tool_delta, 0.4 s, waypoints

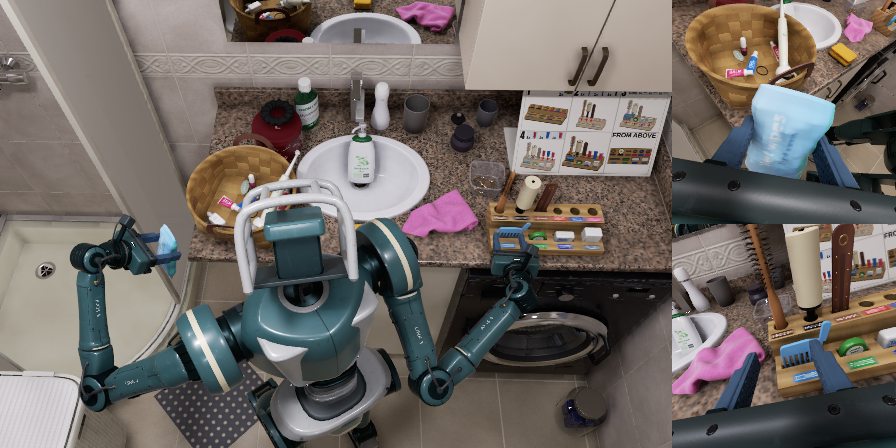R 432 1332 804, 8 31 95, 100 1 -8, 56. L -439 1240 736, 60 63 50, 64 0 -77, 61. Base. Camera 2327, -2 84 54, 100 2 0

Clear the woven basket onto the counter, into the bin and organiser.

R541371586521490491500 L500500500500500500498
